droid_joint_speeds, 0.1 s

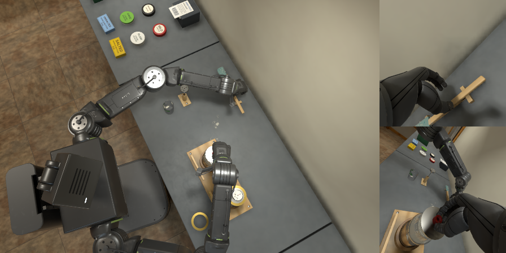R joints 91 34 -73 100 94 -70 -2, 508 -21 1034, 1 -1 -100, 37 93 0, 9, tips 13 26 104, 20 51 106, 5 45 103, -8 36 49, -18 35 44. L joints 93 25 -112 51 77 -48 43, 733 244 875, -1 7 -100, -99 -12 0, 32, tips 12 -17 105, 20 -61 105, 5 -61 105, -8 -34 55, -18 -33 50. Torso joints 654. Base. Camera 354 -159 2009, 9 27 -96, 95 -31 0

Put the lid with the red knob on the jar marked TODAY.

[0.00, 0.00, 0.00, 0.00, 0.00, 0.00, 0.00, 1.00, 0.008, 0.028, -0.008, -0.008, -0.009, -0.003, -0.010, -0.015, 0.000, 0.000, 0.000, 0.000, 0.000, 0.000, 0.000, 0.00, 0.00, 0.00, 0.00, 0.00, 0.00, 0.00, 0.60, 0.000, 0.000, 0.000, 0.000, 0.000, 0.000, 0.000, 0.000, 0.000, 0.000, 0.000, 0.000, 0.000, 0.000, 0.000, 0.000, 0.000, 0.000, 0.00]
